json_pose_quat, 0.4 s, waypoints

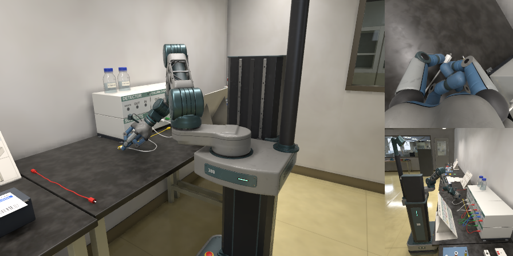R 58 -559 827, 49 -50 -71, -85 -45 -27, 0, tips 0 -26 160, 4 0 152, 0 -13 138, 23 0 98. Base. Camera 811 331 1250, -80 -53 -29, -55 84 -2
{"arm": {"position": [0.058, -0.559, 0.827], "rotation": [0.076, 0.765, -0.519, 0.374], "gripper": 0.000, "thumb": [0.000, -0.026, 0.160], "index": [0.004, 0.000, 0.152], "middle": [0.000, -0.013, 0.138], "ring": [0.023, 0.000, 0.098]}, "base": [0.000, 0.000, 0.000]}

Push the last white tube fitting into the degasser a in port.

{"arm": {"position": [-0.053, -0.562, 0.908], "rotation": [0.108, 0.718, -0.583, 0.364], "thumb": [0.000, 0.003, 0.144], "index": [-0.010, 0.000, 0.141], "middle": [0.000, -0.006, 0.144]}, "base": [0.000, 0.000, 0.001]}
